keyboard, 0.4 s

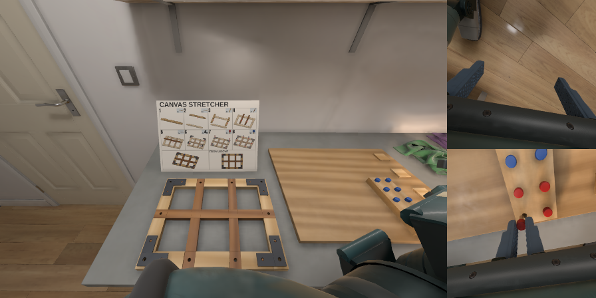R 580 428 217, 0 100 0, 100 0 0, 13. L -344 941 -219, 0 100 1, -94 1 -35, 110. Base. Head -20 39. Camera 1343, 0 63 77, 100 0 0

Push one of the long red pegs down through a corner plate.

R> a85 r15 w21 x13
